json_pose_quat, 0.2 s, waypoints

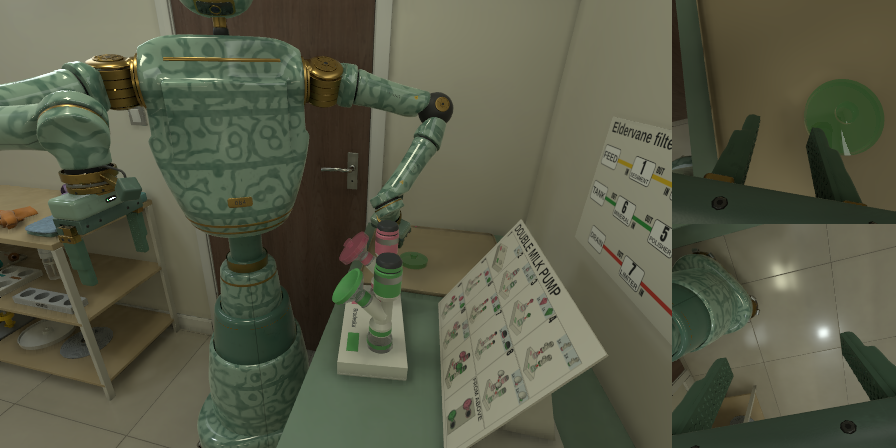R 418 -197 1090, -1 1 -100, 87 -50 -1, 94. L 95 449 884, -47 36 -80, 79 58 -21, 42. Base. Camera 976 12 1366, -88 25 -40, 27 96 0
{"right": {"position": [0.418, -0.197, 1.090], "rotation": [0.007, -0.865, -0.502, 0.000], "gripper": 0.094}, "left": {"position": [0.095, 0.449, 0.884], "rotation": [0.309, -0.457, -0.833, -0.046], "gripper": 0.042}, "base": [0.000, 0.000, 0.000]}

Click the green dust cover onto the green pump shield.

{"right": {"position": [0.419, -0.197, 1.090]}, "left": {"position": [0.123, 0.490, 0.873], "rotation": [0.285, -0.382, -0.874, -0.094]}}
